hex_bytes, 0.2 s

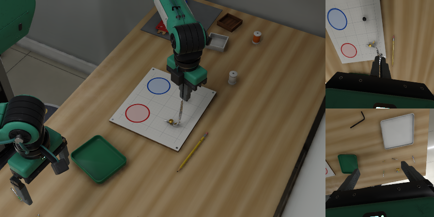R -261 844 528, 0 100 0, -55 0 -84, 110. L 62 928 860, 0 100 0, 68 1 -74, 4. Camera 1090, 0 75 66, 100 0 0

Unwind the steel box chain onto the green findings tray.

8008008008008008000007C57FE723800800800FFF
